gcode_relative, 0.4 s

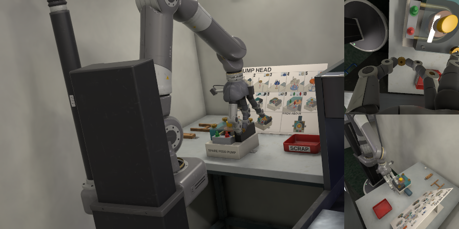R 468 -101 130, 0 0 -100, 99 -12 0, 18, tips 0 -22 175, 30 122 160, 0 19 178, -30 122 160. Camera -987 -661 597, 84 48 -24, 46 -87 -16

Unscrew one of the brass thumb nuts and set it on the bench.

G91 G1 X-22.8 Y-12.4 Z-62.2 A-0.1 B0.2 C-22.5 S2.8
